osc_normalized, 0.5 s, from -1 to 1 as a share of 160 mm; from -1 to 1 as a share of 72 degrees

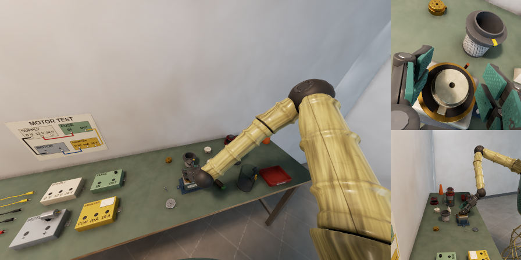R 657 -8 976, 70 25 -66, 34 -94 0, 68. Base. Camera 139 -6 1619, 83 -5 -56, -6 -100 0

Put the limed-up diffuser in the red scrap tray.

[-0.001, 0.004, 0.000, 0.000, 0.000, 0.000, 0.29, 0.000, 0.000, 0.000]
